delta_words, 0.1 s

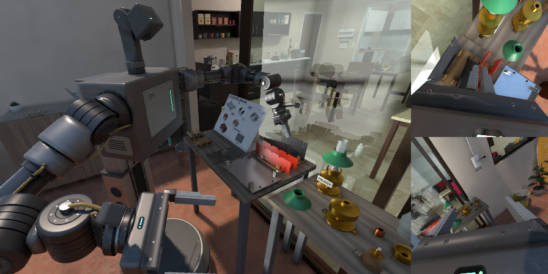R -4 275 199, 98 17 4, 0 21 -98, 110. L 411 448 879, 35 89 -30, -66 1 -75, 8. Base. Camera 634, -2 45 89, 100 4 0

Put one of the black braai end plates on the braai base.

R right 0 L left 7 down 5 away 10 tipaway 2 cw 2 tipright 4 open 22 B500500500
